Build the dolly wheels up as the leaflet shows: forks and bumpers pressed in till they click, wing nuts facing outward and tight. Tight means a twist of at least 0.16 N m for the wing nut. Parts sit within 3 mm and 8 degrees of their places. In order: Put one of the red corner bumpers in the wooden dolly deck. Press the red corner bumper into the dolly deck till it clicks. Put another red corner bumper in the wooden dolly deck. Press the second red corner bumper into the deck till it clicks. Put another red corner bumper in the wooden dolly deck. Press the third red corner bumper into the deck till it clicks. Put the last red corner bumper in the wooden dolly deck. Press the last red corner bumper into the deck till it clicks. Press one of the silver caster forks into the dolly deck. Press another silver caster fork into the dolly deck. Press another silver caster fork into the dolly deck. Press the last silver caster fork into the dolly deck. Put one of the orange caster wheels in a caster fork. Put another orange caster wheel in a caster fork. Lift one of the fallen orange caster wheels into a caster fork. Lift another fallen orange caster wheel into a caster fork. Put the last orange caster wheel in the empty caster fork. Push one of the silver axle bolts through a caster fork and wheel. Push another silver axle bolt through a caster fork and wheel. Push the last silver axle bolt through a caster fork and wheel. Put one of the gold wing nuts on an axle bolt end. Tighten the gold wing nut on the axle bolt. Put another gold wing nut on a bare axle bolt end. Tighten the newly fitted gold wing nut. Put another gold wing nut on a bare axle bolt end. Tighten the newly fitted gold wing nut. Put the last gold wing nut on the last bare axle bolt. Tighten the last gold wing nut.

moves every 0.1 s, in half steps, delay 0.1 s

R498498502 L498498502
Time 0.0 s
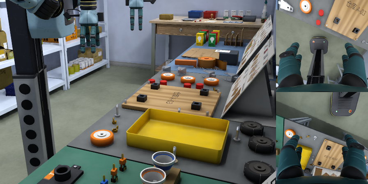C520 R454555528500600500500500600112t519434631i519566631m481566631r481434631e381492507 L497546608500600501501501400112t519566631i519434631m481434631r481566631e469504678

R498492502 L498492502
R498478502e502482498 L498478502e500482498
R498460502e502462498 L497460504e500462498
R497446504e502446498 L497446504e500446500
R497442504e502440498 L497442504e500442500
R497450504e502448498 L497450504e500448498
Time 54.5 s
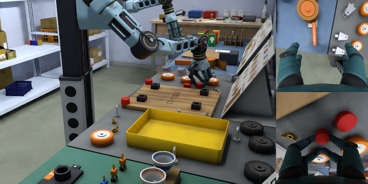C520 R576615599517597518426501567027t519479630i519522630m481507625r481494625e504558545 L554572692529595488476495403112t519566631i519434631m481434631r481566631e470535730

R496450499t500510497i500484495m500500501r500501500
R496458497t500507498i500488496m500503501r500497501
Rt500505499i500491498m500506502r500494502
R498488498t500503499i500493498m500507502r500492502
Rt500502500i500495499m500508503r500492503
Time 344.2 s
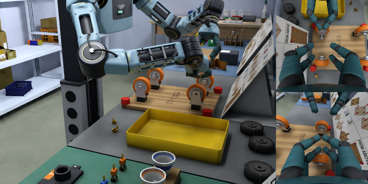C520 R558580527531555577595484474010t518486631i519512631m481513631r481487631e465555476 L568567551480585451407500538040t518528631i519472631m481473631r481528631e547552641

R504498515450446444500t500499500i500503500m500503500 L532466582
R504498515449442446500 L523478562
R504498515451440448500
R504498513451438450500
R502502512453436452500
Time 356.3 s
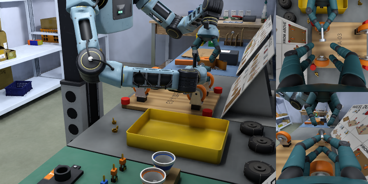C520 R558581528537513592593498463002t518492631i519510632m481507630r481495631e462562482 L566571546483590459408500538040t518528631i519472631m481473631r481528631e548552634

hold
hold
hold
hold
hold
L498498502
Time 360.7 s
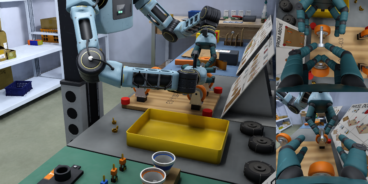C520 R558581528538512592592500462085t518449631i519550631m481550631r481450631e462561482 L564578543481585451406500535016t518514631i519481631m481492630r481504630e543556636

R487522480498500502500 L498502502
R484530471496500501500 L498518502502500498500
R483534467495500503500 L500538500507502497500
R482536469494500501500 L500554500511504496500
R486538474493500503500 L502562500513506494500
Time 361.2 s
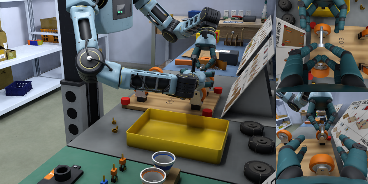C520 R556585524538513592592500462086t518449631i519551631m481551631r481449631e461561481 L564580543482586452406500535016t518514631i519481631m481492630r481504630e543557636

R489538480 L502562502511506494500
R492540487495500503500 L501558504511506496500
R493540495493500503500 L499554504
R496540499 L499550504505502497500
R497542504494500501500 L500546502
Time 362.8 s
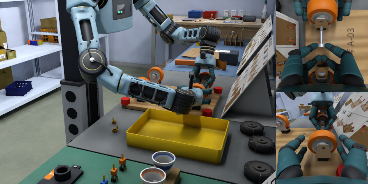C520 R554600520537521590592500462086t518449631i519551631m481551631r481449631e462562483 L565600544483590460408500539016t518515631i519482630m481492630r481504630e540559634

R502496502t500511500i500488500m500489500r500512500 L495500493491496503500
Rt500511500i500488500m500489500r500512500 L491502491489494504500
Rt500511500i500488500m500489500r500512500 L491500491489496504500
Rt500502500i500496500m500496500r500504500 L491500493
Rt500504500i500492500m500492500r500508500 L493500493496498501500
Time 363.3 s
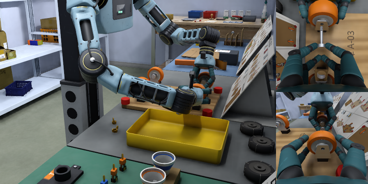C520 R554600520537521590592500462064t518460631i519540631m481541631r481459631e463562484 L564600542482588456407500537016t518515631i519482630m481492630r481504630e539560635

Rt500507499i500487499m500487499r500513499 L495500493t500493498i500509497
L495500493
Rr500513499
Ri500488499
hold
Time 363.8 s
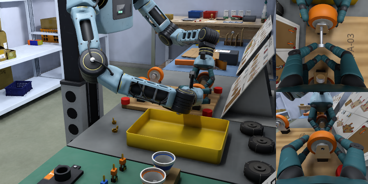C520 R554600520537521590592500462061t518461631i519539631m481539631r481461631e463562484 L563600541482587454407500536016t518514631i519482630m481492630r481504630e539561634

L498498500
R500496500
R502494498
hold
R500494500
hold
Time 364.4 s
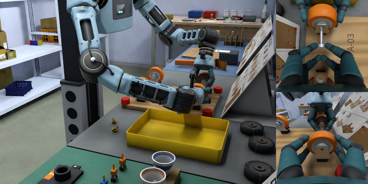C520 R555599520537521590592500462061t518461631i519539631m481539631r481461631e463562483 L563600540482587454407500536016t518514631i519482630m481492630r481504630e539561634

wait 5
R498498500
hold
hold
hold
hold
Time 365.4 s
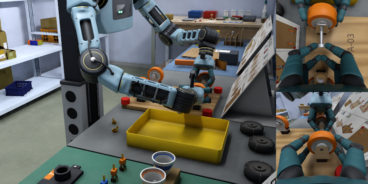C520 R555599520537521590592500462061t518461631i519539631m481539631r481461631e463562483 L563600540482587454407500536016t518514631i519482630m481492630r481504630e539561634

L498498502
L501498508
L504498517
L506498517
hold
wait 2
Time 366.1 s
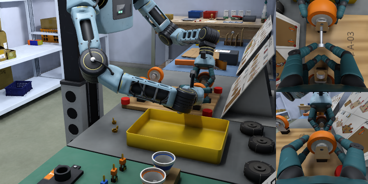C520 R555599520537521590592500462061t518461631i519539631m481539631r481461631e463562483 L564600543482587454407500536016t518514631i519482630m481492630r481504630e539561636

L498500502
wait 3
L496500497498504502500
L495502493496506501500
L496502489
L495500491
L495498491
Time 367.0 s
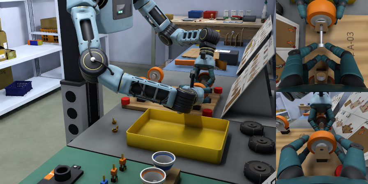C520 R555599520537521590592500462061t518461631i519539631m481539631r481461631e463562483 L564601541480586453408500539016t518514631i519482630m481492630r481504630e539561635

L495498493
hold
hold
hold
L501498508
L504498517
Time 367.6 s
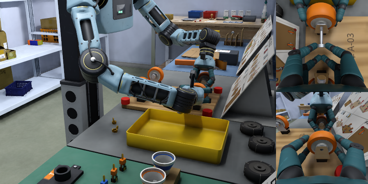C520 R555599520537521590592500462061t518461631i519539631m481539631r481461631e463562483 L563601540480586453408500539016t518514631i519482630m481492630r481504630e539561634

hold
L502500512
hold
hold
L500498502
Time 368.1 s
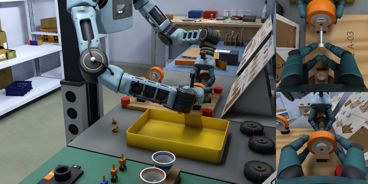C520 R555599520537521590592500462061t518461631i519539631m481539631r481461631e463562483 L564601542480586453408500539016t518514631i519482630m481492630r481504630e539561636

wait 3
L496498497
L495500493
L493500491
L495500491
L495498493i499509498
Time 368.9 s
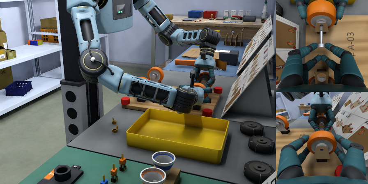C520 R555599520537521590592500462061t518461631i519539631m481539631r481461631e463562483 L564601541480586453408500539016t518514631i519482630m481492630r481504630e539561635

L497498493
hold
hold
hold
Li499510497
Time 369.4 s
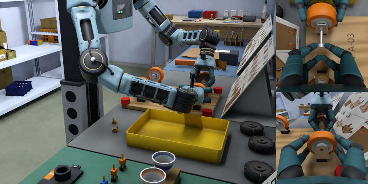C520 R555599520537521590592500462061t518461631i519539631m481539631r481461631e463562483 L563601540480586453408500539016t518514631i519481631m481492630r481504630e539561634

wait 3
L495498495
L492498489
L489498480
L486498474
L484500471
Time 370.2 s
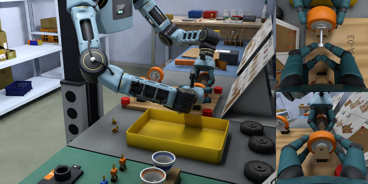C520 R555599520537521590592500462061t518461631i519539631m481539631r481461631e463562483 L562601537480586453408500539016t518514631i519481631m481492630r481504630e539561632

L484500469
L484500471i499511496
L488498474i499511496
L491498482i499510497
L493498491
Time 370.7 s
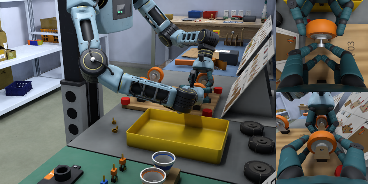C520 R555599520537521590592500462061t518461631i519539631m481539631r481461631e463562483 L560601532480586453408500539016t518514631i519482631m481492630r481504630e538561628

hold
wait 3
Rt500505500i500491499m500491499r500510499 Lt500495499i499508498m500505498r500495498
Rt500502500i500497500m500497500r500503500 Lt500498499i500503499m500502499r500498499
Rt500499500i500501500m500501500r500499500 Lt500501500i500499500m500499500r500501500
Rt500497500i500503500m500503500r500497500 Lt500503500i500497500m500497500r500503500
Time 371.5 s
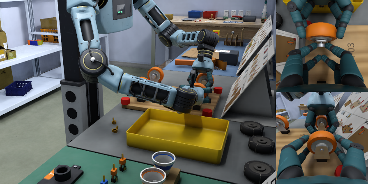C520 R555599520537521590592500462062t518461631i519539631m481540631r481460631e463562483 L560601531480586453408500539017t518514631i519481631m481492630r481505630e538561627

Rt500495500i500505500m500505500r500495500 Lt500505500i500495500m500495500r500505500
Rt500494500i500506500m500506500r500494500 Lt500510500i500490500m500488501r500516501
Rt500496500i500504500m500504500r500496500 Lt500507500i500494500
Rm500502500r500499500 Lt500504500i500499500m500491501r500513501
Li500504500m500495500
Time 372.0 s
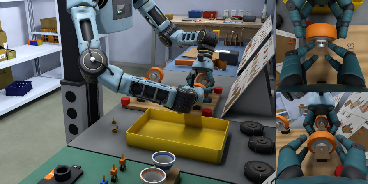C520 R555599520537521590592500462074t518455631i519545631m481545631r481454631e463562483 L559601531481586453408500539034t518524631i519473631m481481631r481518631e538561627

Li500504500m500497500
R498498500
R491496482 L502496510r500501500
R483494465 L505490519
R475490450 L510478526
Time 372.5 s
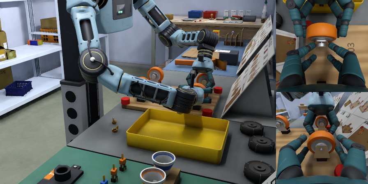C520 R554598518538521590592500462074t518455631i519545631m481545631r481455631e462562483 L560600532481586453408500539031t518524631i519477631m481477631r481523631e538561627

R474490446 L510464530
R480492459 L512450530
L511444532
L509456524
L504472515
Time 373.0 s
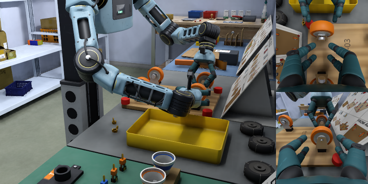C520 R551597510538521590592500462074t518455631i519545631m481545631r481455631e461560480 L562593537481586453408501539030t518524631i519477631m481477631r481523631e540560631

hold
L499496504
hold
hold
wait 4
R502462512t500512500i500488500m500489500r500511500e494490485 L511472522510490501500t500494500i500505500m500505500r500495500
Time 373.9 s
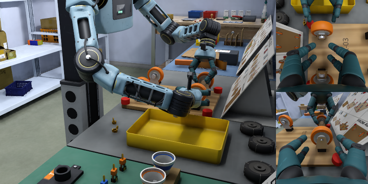C520 R551597510537521590592500462074t518455631i519545631m481545631r481455631e461560480 L562591538481586453408500539030t518524631i519477631m481477631r481523631e541559632

R507424523 L526446544520480503500e529472508
R514382539498500502500t500512500i500488500m500489500r500511500 L547428578532466505500i500505500r500495500
R520362556491500505500t500512500i500488500m500489500r500512500 L563428605538458506500t500499500i500501500m500501500r500499500
R532370586476500511500t500512500i500488500m500488500r500512500 L576448625542452504500t500492497i500511496m500511496r500488496
R543402616461500516500t500512500i500488500m500488500r500512500 L583472636542448502500t500498500i500502500m500502500r500498500
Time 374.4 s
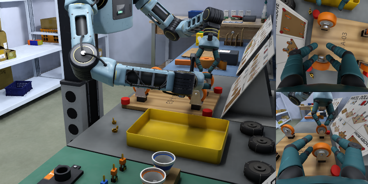C520 R553581516537524590592500462044t518470631i519531631m481532632r481468632e458557476 L570581550485592464403493522020t518518631i519482631m481482631r481518631e545554635

R551462633448500521500t500506500i500489500m500487500r500512500 L584508638542446500500t500492497i500511496m500511496r500489496
R553524633442502524500t500506500i500494500m500493500r500506500 L581542634543446498500t500502501i500497501m500497501r500503501
R544584610438502523500i500495500m500494500r500506500 L570582616541446496500i500497502m500497502
R534620584438502523500t500509497i500489496m500489496r500511496 L556610595539446494500i500495502r500505502
R522622556444502520500t500501499i500498499m500497499r500502499 L538612568534454491500
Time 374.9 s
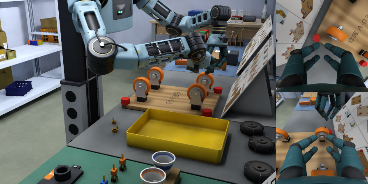C520 R563581539530558576592501462021t518482631i519519631m481519632r481481632e470552475 L585587575494599487402492485013t518515630i519485630m481485630r481514630e548550644

R513602534455502516500t501500500 L525594548528464490500
R505564519t500497501i500504501m500503501r500497501 L512560528517478492500
R501534508t500499501r500498501 L504532515
Ri500501501
hold
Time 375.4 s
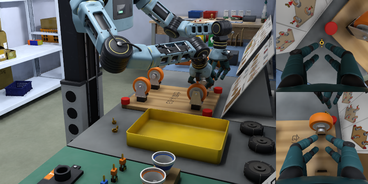C520 R565597544525576560592500461019t518482631i519517630m481517631r481483631e481552481 L590601583499600500406499465015t518516631i519484631m481484631r481516631e546553644

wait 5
L498498498
R498500498
hold
hold
hold
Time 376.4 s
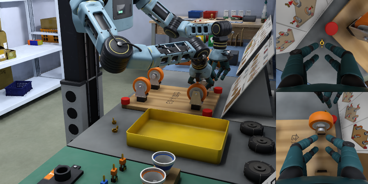C520 R565598544525576560592500461019t518483631i519517631m481517631r481482631e481552481 L590601582500600501406500465015t518516631i519484631m481484631r481516631e546553644

hold
L498530498
L497560495498500498500
L497580495
L496576497
L498558502
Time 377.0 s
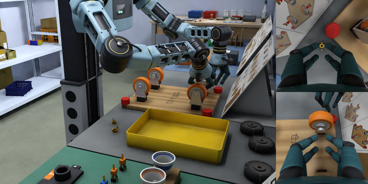C520 R565598544525576560592500461019t518483631i519517631m481517631r481482631e481552481 L590610582500600500406500465016t518516631i519484631m481484631r481516631e544555643

R496498501 L498538502
hold
hold
hold
hold
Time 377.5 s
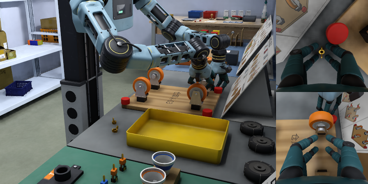C520 R565597544525576560592500461019t518483631i519517631m481517631r481482631e481552481 L590616582500600500406500465016t518516631i519484631m481484631r481516631e543556642

hold
Lt500496500i500504500m500506499r500496500
hold
Lt500496500i500504500r500496500
Lt500496500i500504500m500505500r500496500
Lt500496500i500504500m500504500r500496500
Lt500496500i500504500m500504500r500496500
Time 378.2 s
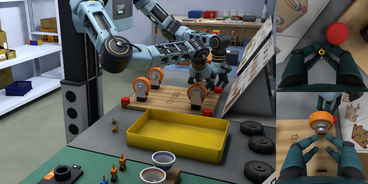C520 R565598544525576560592500461019t518483631i519517631m481517631r481482631e481553481 L590616582500600500406500465007t518511631i519488631m481489631r481512631e543556642

Lt500496500i500504500m500504500r500496500
Lt500496500i500504500m500502500r500498500
L498496500i500504500m500499500r500501500
L498490500t500498499i500503498m500504498r500496498
L498478500t500495497i500509495m500511495r500489495
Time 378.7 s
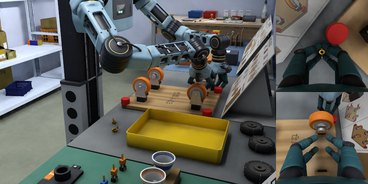C520 R565597544525576560592500461019t518483631i519517631m481517631r481482631e481553481 L590616582500600500406500465000t518506631i519492632m481491631r481510631e543556642

L498462502t500494496i500511494m500513494r500487494e511488506
L498460502r500488495
L498470502i500508497
hold
Lt500496499
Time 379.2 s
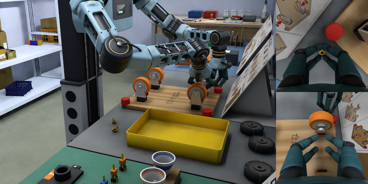C520 R565597544525576560592500461019t518483631i519517631m481517631r481482631e481553481 L590611582501600500406501465000t519505629i519495629m481493631r481508631e544555644

hold
hold
hold
R498498500498500502500 L498486502483492508500
L499474504465484517500
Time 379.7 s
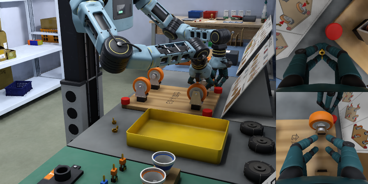C520 R565597544525576560592500461019t518483631i519517631m481517631r481482631e481552481 L590610582500600500406500465000t519505630i519495630m481493631r481508631e544555644

L501462506445472528500
R498498502 L503456509434466537500t500495498i500508496
L503450509429464544500t500494497i500510495m500513494r500487494
L502448510428462550500t500493496i500512494m500515493r500485493
L498448512427464554500i500512493m500515492
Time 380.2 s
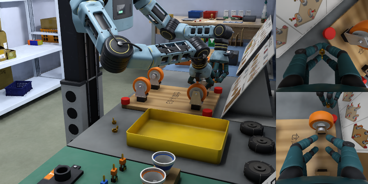C520 R565597544525577559592500461019t518483631i519517631m481517631r481482631e481552481 L590603582484591462418466454000t519505630i519495630m481493631r481508631e539557652

L494452513429466558500t499492496r500485492
L483462520428470560500
L474474526430474564500
L467490533431478567500
L466506535433482567500i500512494
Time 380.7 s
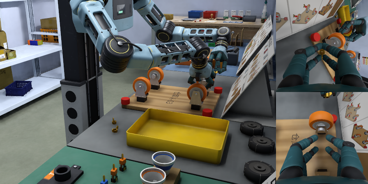C520 R565597544525577559592500461019t518483631i519517631m481517631r481482631e481552481 L588595584468558425446424464000t519504630i519495629m481493630r481508630e534560654

L472516526443488558500
L482522513457492546500
L489516504473496530500
L494510499
hold
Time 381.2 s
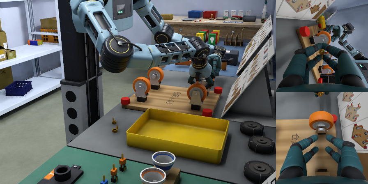C520 R565597544525577559592500461019t518483631i519517631m481517631r481482631e481552481 L584596588462514409480402493000t519505630i519495630m481493630r481507630e533563649

hold
hold
hold
hold
R505516509
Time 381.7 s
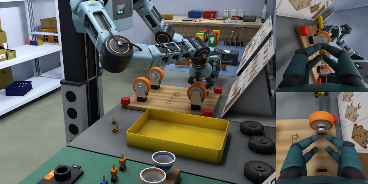C520 R565597544525577559592500461019t518483631i519517631m481517631r481482631e481552481 L584597588461511408483402495000t519505630i519495630m481493630r481507630e534563648

R514528516500498498500
R517528525
R514518526
R505506523
R495500519
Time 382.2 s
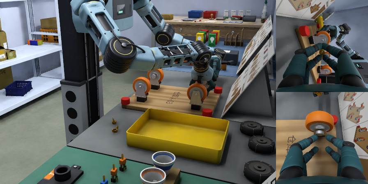C520 R568601548524577559592500462019t518483631i519517631m481517631r481482631e483554484 L584597588461512408483402495000t519504630i519495629m481493630r481507630e534563648

R493498519e508498503
R497498520
R500500514
L498498500
hold
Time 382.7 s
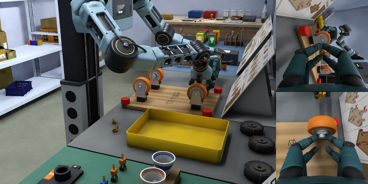C520 R567602551525577559592500462019t518482631i519518631m481517631r481482631e485554485 L584597588461512408483402495000t519504630i519495629m481493630r481507630e533563648

hold
hold
R499498506m500496500r500505500 L494500489
L488500474
Rm500496500 L483502463
Rm500496500r500505500 L482504459
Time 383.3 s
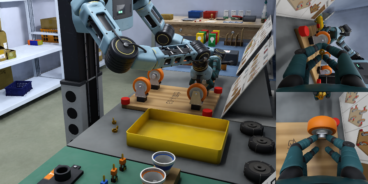C520 R567602551525577559592500462019t518482631i519518631m481515631r481485631e485554485 L583597586461512409483402495000t519505630i519495630m481493630r481507630e533563647

Rm500496500r500505500 L482504457498500498500
Rm500496500 L482504457
Rm500496500r500505500 L482504457
R499500506m500496500r500505500 L482504457
Rm500496500r500505500 L482504459
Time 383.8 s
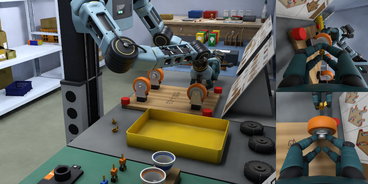C520 R567601551525577559592500462019t518482631i519518631m481510631r481491631e485554485 L580598578461512409482402495000t519504630i519495629m481493630r481507630e531565645

Rm500496500 L482502461
Rt500511496i500483493m500485492r500516492 L485502467
Rt500523489i500467482m500470479r500530478 L487500476
Rt500531482i500457469m500460465r500540464 L491500482
R499498506t501528483m500462466 L490500486
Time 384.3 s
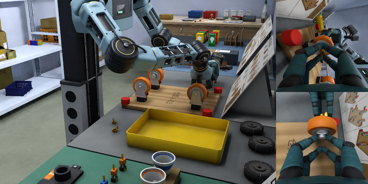C520 R567602551525577559592500462015t518485630i519516630m481505630r481496630e485554485 L577598570461511409482402495000t519504630i519495629m481493630r481507630e528567642

Rt501528484 L493498491
Rm500462467r500538466 L495498495497500493500
L496496497482506459500r500485493
L496494497466510420500
L496492499452514388500
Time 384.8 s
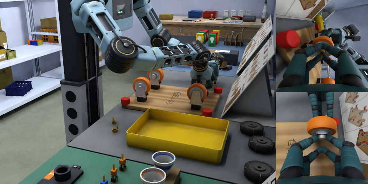C520 R567602551525577559592499462015t518485630i519516630m481505630r481496630e485554485 L576598568461511409473404499000t519504630i519494630m481493630r481507630e528568641

L496492499445516370500e500500500
L496494499442516364500
L494494501440516362500
L494494501440516362500
L492494501440518362500
